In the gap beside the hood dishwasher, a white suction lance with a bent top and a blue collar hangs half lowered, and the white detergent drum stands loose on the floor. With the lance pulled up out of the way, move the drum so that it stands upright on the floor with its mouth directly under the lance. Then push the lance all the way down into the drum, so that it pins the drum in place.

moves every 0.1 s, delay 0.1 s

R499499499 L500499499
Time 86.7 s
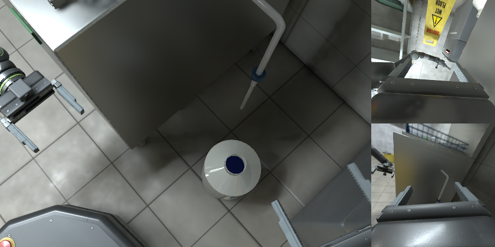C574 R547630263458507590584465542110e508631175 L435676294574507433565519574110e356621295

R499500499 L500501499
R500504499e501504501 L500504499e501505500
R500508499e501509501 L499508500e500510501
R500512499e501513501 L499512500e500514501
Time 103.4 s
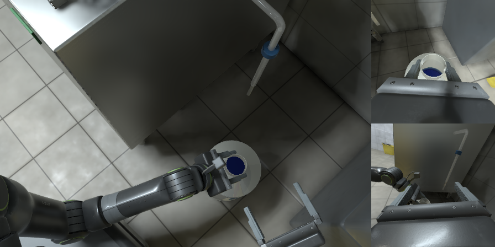C574 R547696262458507590584466542110e508697175 L538743287574559531539500408059e429721247

L502495512501498498500
L502496518501495500500
L503497523501491500500
L504497525501488499500
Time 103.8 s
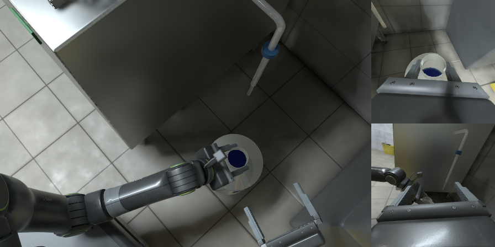C574 R547696262458507590584466542110e508697175 L540743294573558536544500410059e430721251

L503496524500485499500
L502497522500483500500
L502497521500483500500
L502496519500483499500
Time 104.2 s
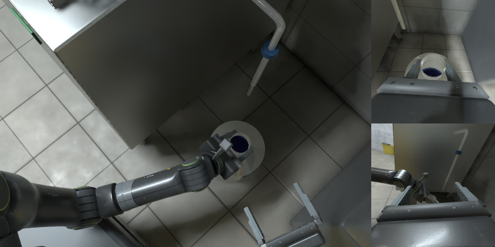C574 R547696262458507590584466542110e508697175 L542744305562557553565501424059e436720255

L501496518499483500500
L501496518500483500500
L501496518501483500500
L502495518501484499500
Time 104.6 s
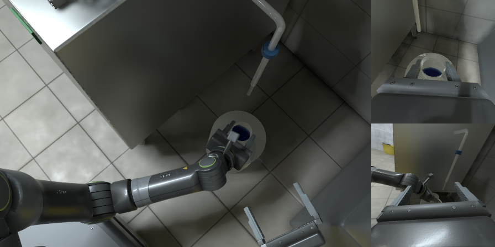C574 R547696262458507590584466542110e508697175 L542745314546557568583501444059e445718259

L502496518499484499500
L502496519500483500500
L502495521501483500500
L503494525501484500500
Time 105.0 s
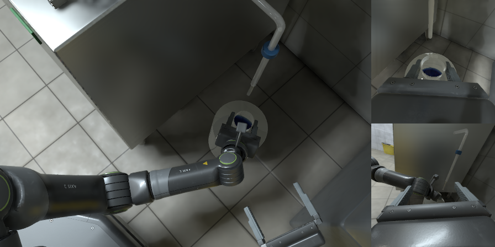C574 R547696262458507590584466542110e508697175 L544745323526557578595500468059e456713264

L504493529500486499500
L505493528500491499500
L505493525501496500500
L504494518
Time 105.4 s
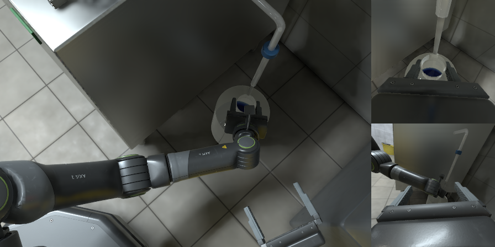C574 R547696262458507590584466542110e508697175 L545745336512557581599499486059e467704273

L503495512
L502497505
L501498500
L500498498
